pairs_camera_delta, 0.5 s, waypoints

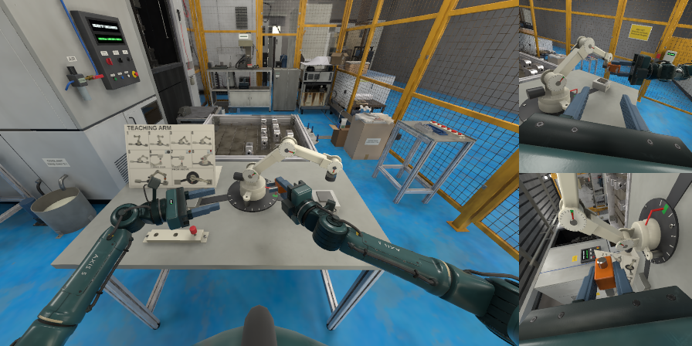R 66 38 560, -43 -45 78, 9 84 54, 28. L -136 76 519, 92 -19 34, 39 57 -73, 56. Base. Head 0 36. Camera 571, 0 -81 -59

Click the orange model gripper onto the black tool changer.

R: position x=+68 y=+27 z=+29 rotation rx=-0.4 ry=+24.7 rz=-22.2 grip=-28 | L: position x=-72 y=+59 z=+21 rotation rx=-14.5 ry=-25.9 rz=+12.6
